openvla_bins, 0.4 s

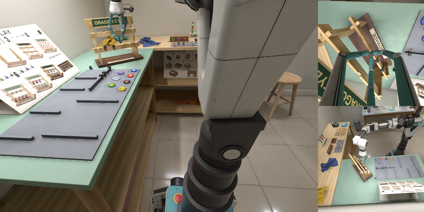R -247 -427 934, -8 69 72, -51 59 -62, 13, tips 0 -13 199, 10 6 199, -12 7 199. Base. Camera 1143, -5 -82 -58

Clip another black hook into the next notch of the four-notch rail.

127 128 129 128 129 128 0 128 127 128 130 129 129 126 129 128 128 128 128
